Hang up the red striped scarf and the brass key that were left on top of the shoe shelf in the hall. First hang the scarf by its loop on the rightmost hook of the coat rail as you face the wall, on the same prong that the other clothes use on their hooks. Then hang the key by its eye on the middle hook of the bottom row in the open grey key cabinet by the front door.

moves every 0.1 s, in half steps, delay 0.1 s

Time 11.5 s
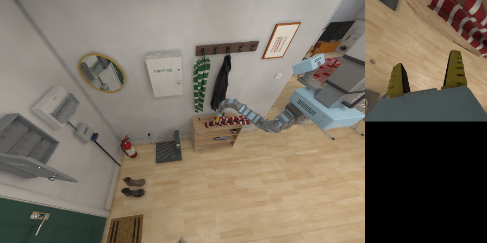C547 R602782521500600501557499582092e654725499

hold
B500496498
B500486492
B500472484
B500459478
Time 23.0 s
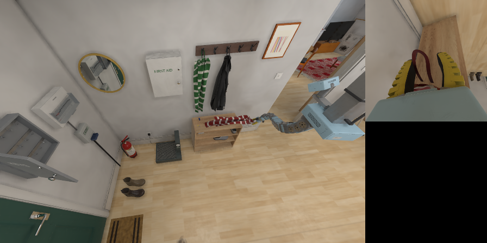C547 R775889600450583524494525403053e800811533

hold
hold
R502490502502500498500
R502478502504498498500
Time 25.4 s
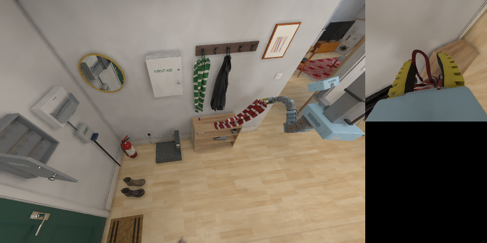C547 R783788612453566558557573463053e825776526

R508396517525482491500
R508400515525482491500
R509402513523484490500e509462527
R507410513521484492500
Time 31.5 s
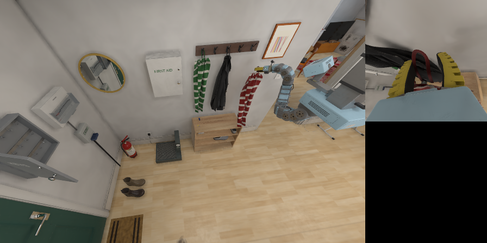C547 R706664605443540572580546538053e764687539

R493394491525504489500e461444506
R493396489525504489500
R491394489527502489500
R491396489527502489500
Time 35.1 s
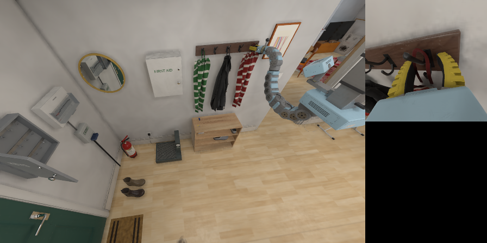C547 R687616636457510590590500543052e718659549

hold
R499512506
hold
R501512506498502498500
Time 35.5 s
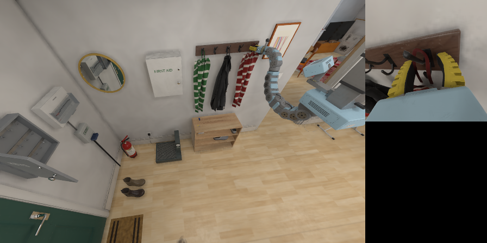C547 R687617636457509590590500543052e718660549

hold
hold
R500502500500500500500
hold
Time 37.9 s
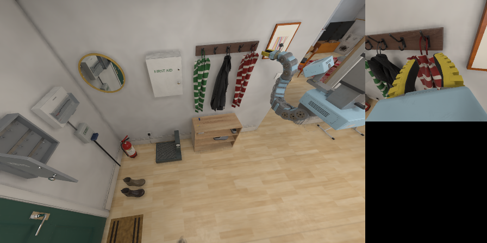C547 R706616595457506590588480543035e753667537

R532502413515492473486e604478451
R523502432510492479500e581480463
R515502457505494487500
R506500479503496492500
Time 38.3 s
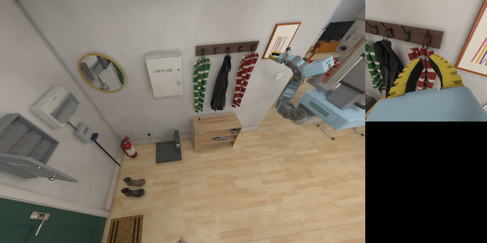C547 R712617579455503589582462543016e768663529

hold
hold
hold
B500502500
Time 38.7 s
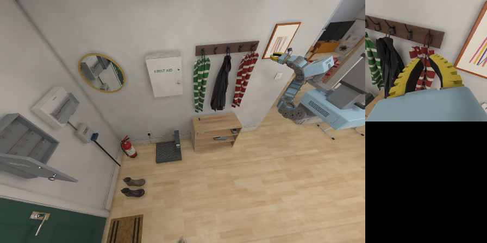C547 R712617577454504589580459544016e771662528

B500507499
B500513498
B501518497
B501524496
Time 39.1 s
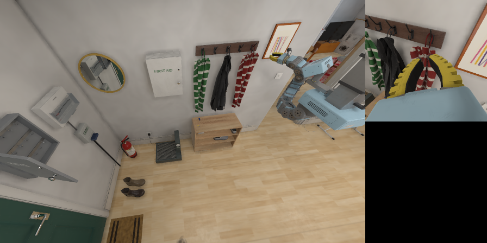C547 R710617576454504589580459544016e769662527

B501530496
B501535495
B501539494
B501543493
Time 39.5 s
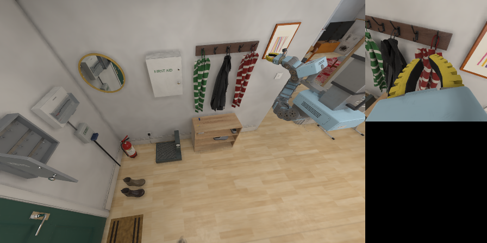C547 R698617575455504589581459542016e754662525

B501548493
B501552492
B501556492
B500560491
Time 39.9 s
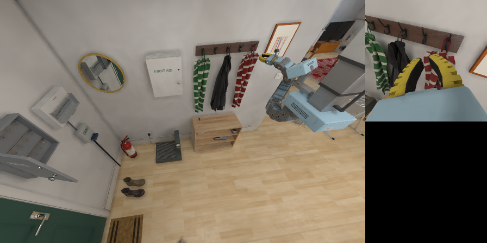C547 R682616573457504590581459541016e739662522

R500500500 B499563491
B500565490
B499567490
B498569489
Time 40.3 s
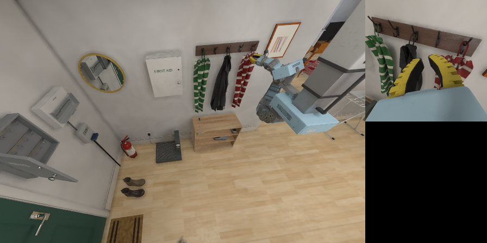C547 R659617571460504591583459538016e715662518

B498570489
B497571489
B496571490
B495572490
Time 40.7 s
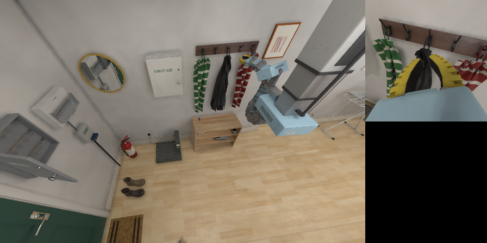C547 R633617568463504593584459535016e687662513

B495571489
B495570489
B495568490
B494566490
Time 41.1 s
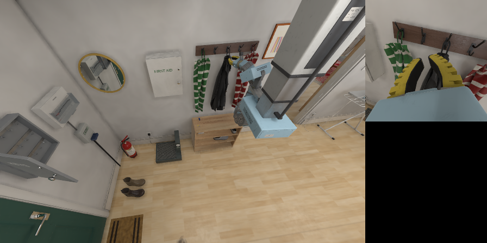C547 R607617565466504594585459533016e659662508

B493564490
B493562490
B493559491
B493555492
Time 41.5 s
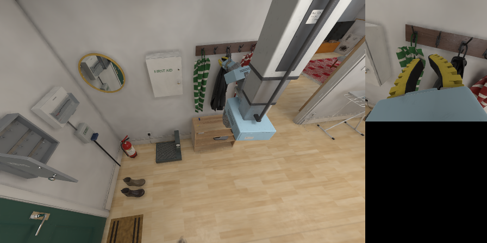C547 R583617561469504595586459530016e634662503

B494551493
B494546493
B493542493
B494538494
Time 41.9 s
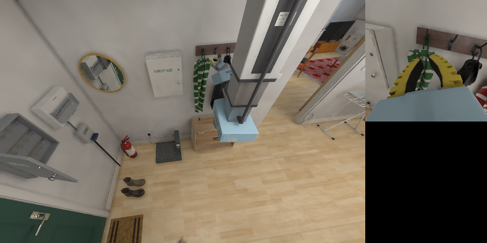C547 R562617558471504596587459528016e609662499

B496533495
B496528496
B496522497
B497517497
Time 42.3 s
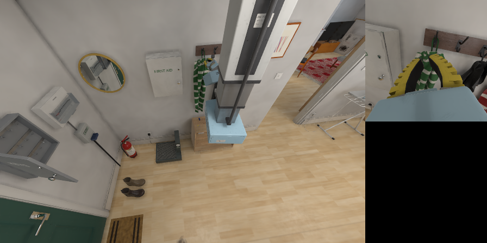C547 R550617557473504596587459526016e598662497

B498512498
B499506499
hold
hold
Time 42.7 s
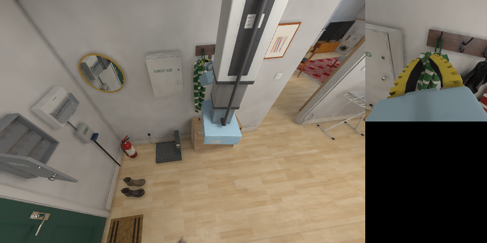C547 R547617556473504596587459526016e595662496

hold
hold
hold
R500506500e500506500
R500518500e500518500
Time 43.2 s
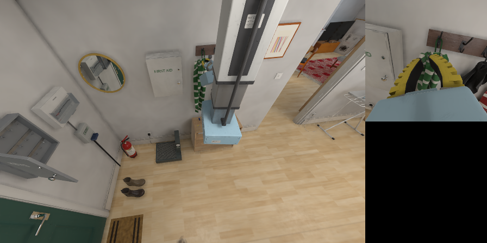C547 R547617556473504596587459526016e595662496

R500530500e500530500
R500538500e500538500
R500548500e504546498
R500550500e506548497
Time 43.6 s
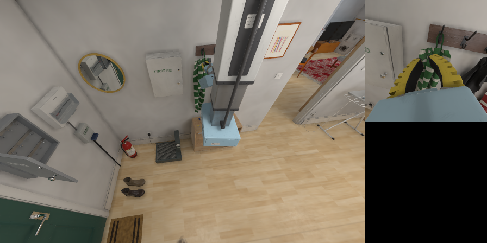C547 R547626556473504596587459526016e595671496

R500544500e502542498
R502540500e500540500
R500544500e502542500
R500540500e500540500
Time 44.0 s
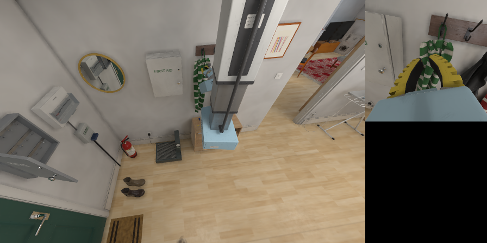C547 R547635556473504596587459526016e596679496

R500538500e500538500
R500536500e498538500
R500540500e500540500
R500538500e500538502
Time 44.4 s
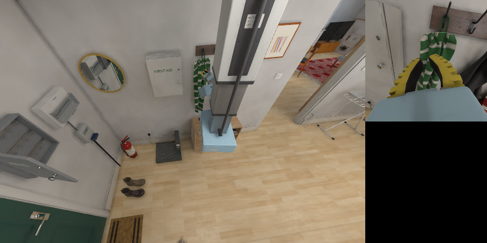C547 R547643556473504596587459526016e596687496

R500538500e500538500
R500538500e500538500
R500538500e500538500
R502536500e500538500
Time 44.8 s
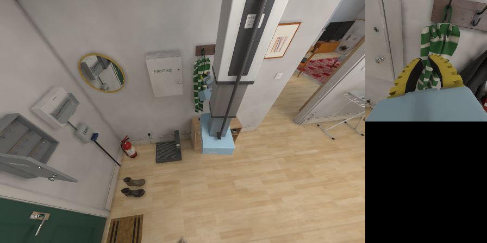C547 R547652556473504596587459526016e596696496

R500534500e496536502
R500528500e491532505
R500518500e494520503
hold
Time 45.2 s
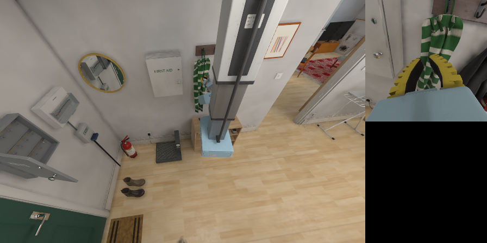C547 R547659556473504596587459526016e595705496

R498500500
hold
hold
R502516502500498496500
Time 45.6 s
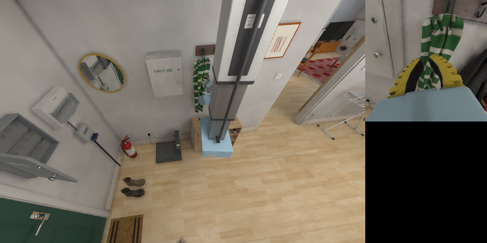C547 R547659556473504596587459526016e595705496

R501536506499494492500
R503562512498488486500
R504586517496482479500
R504600517495478475500
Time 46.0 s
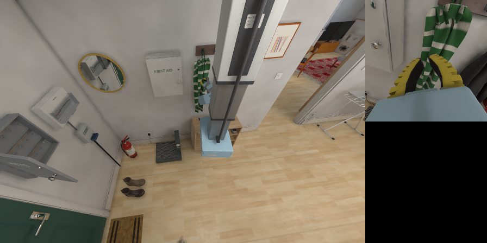C547 R547669558468507594582452531016e599710495

R506604519495478473500
R506606521495478475500e527578511
R506608519495478475500
R506606519495478473500
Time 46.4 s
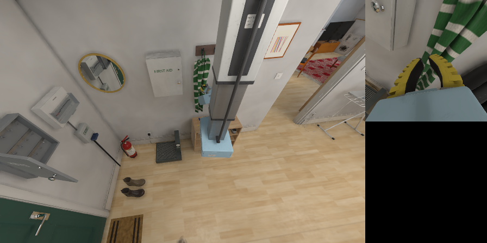C547 R548696563454520587562437547016e608731496

R506606519495478473500
R502604516495478473500
R504606517495480473500
R504606517493480473500e495562511
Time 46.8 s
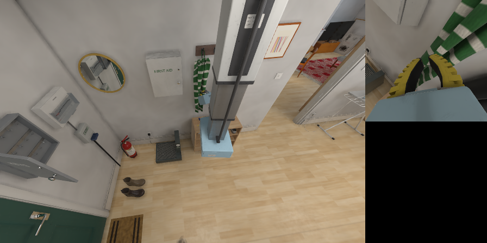C547 R549716567447531579542429557016e609742497

R504604515493480473500
R502604514493480475500
R503604512491482473500
R503604512491482473500
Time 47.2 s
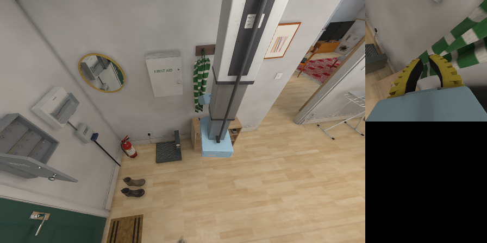C547 R550743570443547567515426566016e607758499

R501606512491482473500
R501606508489482473500
R501604508489482473500
R501604508489482473500
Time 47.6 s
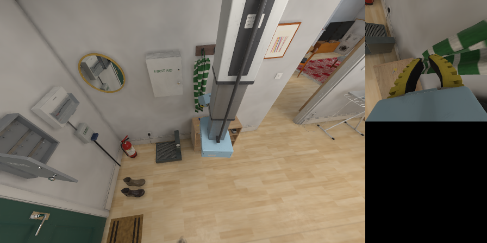C547 R551764572444561556494430571016e604765500

R499604506487482472500
R500604504487484470500
R500604504487484470500e466498500
R498606502485484470500
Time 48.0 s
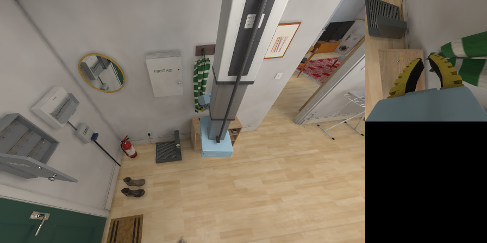C547 R550788574451577542470440574016e597771503

R502608502485486468500
R498606500485486470500
R498604500483486470500
R496604502483486470500
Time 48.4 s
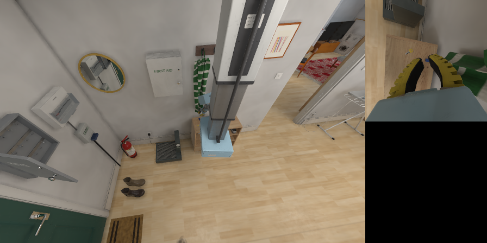C547 R550815574466591524447461575016e584776507

R496604502485486470500
R498604500485486468500
R498602502487486468500
R498598502487486470500
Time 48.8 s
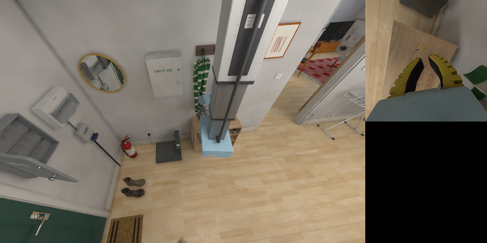C547 R549839574484598509432483571016e566782513

R498590502489488473500
R496564502492490477500
R496540500496494483500e445504510
R500518500e468496502
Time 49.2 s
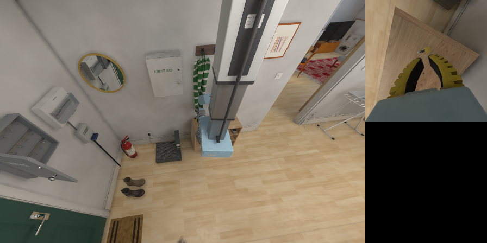C547 R549854574499600499425499566016e550785517

R500502502e490498499
hold
hold
R498498502500500500500
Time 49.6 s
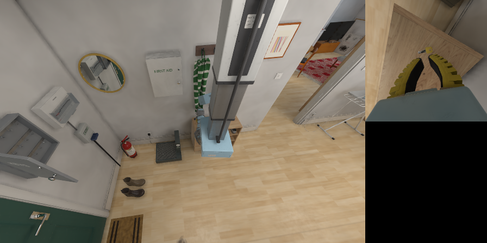C547 R549855574500600500425500566016e549785517

hold
hold
hold
R500508500
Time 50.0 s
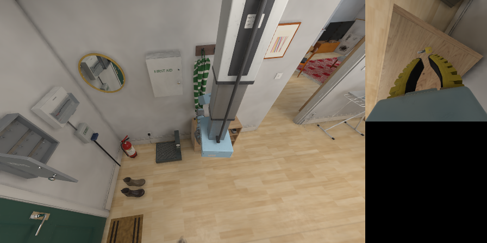C547 R549855574500600500425500566016e549784517

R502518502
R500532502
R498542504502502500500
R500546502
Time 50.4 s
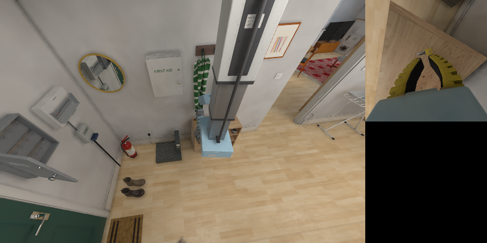C547 R549860575500600500425500566016e548786518

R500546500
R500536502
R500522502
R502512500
